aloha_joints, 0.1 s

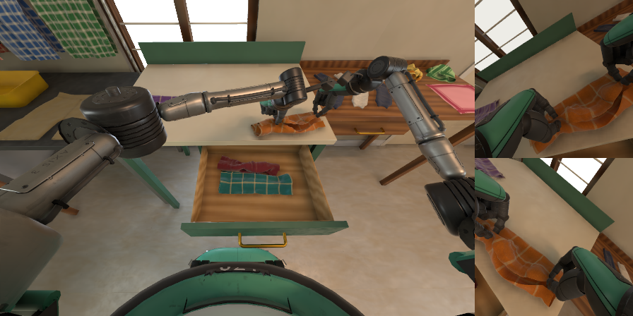R joints 50 42 -26 78 62 -74 -7, 610 -301 904, -10 9 -99, 93 35 -6, 0, tips 16 39 123, 17 53 123, 6 45 63, -10 43 56, -22 42 51. L joints 85 -3 -88 69 41 -79 90, 569 -140 905, 3 -12 -99, -98 -21 0, 0, tips 16 -39 123, 16 -55 124, 7 -45 62, -10 -43 56, -22 -42 51. Torso joints 252. Base. Head 0 48. Camera 127 0 1294, 58 0 -82, 0 -100 0
[1.484, -0.044, -1.537, 1.207, 0.723, -1.376, 1.577, 0.00, 0.016, -0.039, 0.123, 0.016, -0.055, 0.124, 0.007, -0.045, 0.062, -0.010, -0.043, 0.056, -0.022, -0.042, 0.051, 0.872, 0.734, -0.448, 1.366, 1.078, -1.297, -0.129, 0.00, 0.016, 0.039, 0.123, 0.017, 0.053, 0.123, 0.006, 0.045, 0.063, -0.010, 0.043, 0.056, -0.022, 0.042, 0.051, 0.252, 0.000, 0.000, 0.000, 0.001, 0.839]

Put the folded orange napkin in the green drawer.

[1.480, -0.043, -1.540, 1.207, 0.719, -1.373, 1.579, 0.00, 0.015, -0.032, 0.124, 0.015, -0.062, 0.125, 0.006, -0.044, 0.070, -0.010, -0.040, 0.062, -0.021, -0.040, 0.056, 0.872, 0.734, -0.447, 1.366, 1.078, -1.298, -0.128, 0.00, 0.016, 0.048, 0.120, 0.018, 0.046, 0.121, 0.006, 0.044, 0.064, -0.011, 0.042, 0.056, -0.021, 0.041, 0.052, 0.252, 0.000, 0.000, 0.000, 0.001, 0.839]
